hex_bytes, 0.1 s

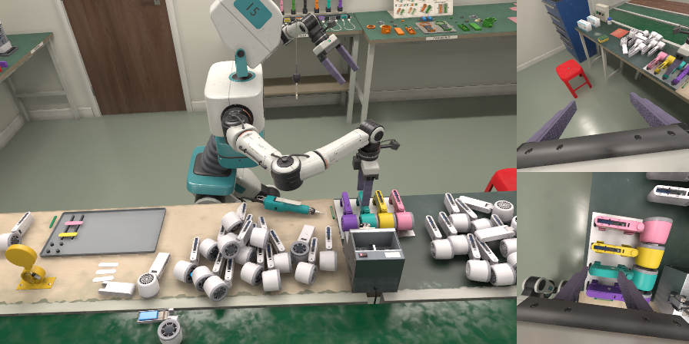R 304 935 1052, 0 100 0, -1 0 -100, 71. L 321 707 1531, 60 71 -38, -54 0 -84, 128. Base. Camera 1752, -4 61 79, 100 6 0

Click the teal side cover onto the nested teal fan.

7FF8017E9800800800724800800800800800800000800800800
